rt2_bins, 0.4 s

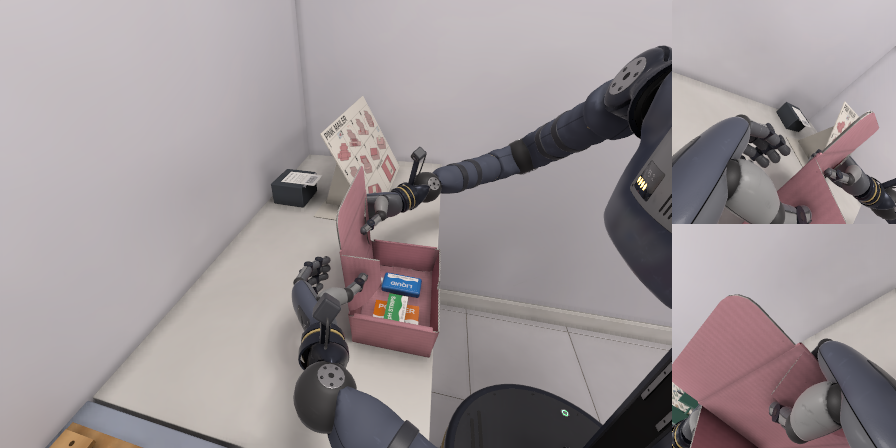R 535 -67 161, 9 99 -14, 100 -9 0, 0, tips 16 35 123, 21 48 125, 4 47 123, -12 54 120, -27 49 110. L 537 64 161, -28 -95 -14, -96 28 0, 58, tips 16 -5 125, 21 -79 125, 4 -79 126, -12 -80 122, -27 -81 109. Base. Camera 413 461 543, 25 -79 -56, -96 -28 -4

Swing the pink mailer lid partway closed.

0 128 128 128 128 128 128 255 128 128 128 128 129 129 128 128 128 128 128 128 128 128 128 120 126 129 128 128 138 127 128 130 128 128 132 128 128 133 128 128 133 128 128 133 128 128 128 128
